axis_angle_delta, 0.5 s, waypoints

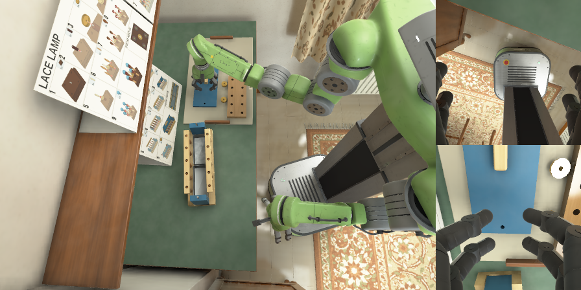R 469 -530 110, 3 2 -100, -96 28 -2, 32, tips 18 -24 146, 18 24 147, -18 24 146, -18 -24 146. L 374 119 178, 1 0 -100, 0 -100 0, 126, tips 18 74 147, 18 -74 147, -18 -74 147, -18 74 147. Base. Camera 514 168 1213, -2 -34 -94, -96 27 -8

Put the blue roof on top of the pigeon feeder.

right position: -2.0 -10.8 -4.3; rotation: -0.28 0.68 -0.68 2.7; gripper: 3.1; index: 0.0 0.0 0.0; middle: 0.0 0.1 0.0; ring: 0.0 0.0 0.0
left position: 0.0 0.0 0.0; rotation: 0.84 0.53 0.13 0.1
base: 0.0 0.0 0.0
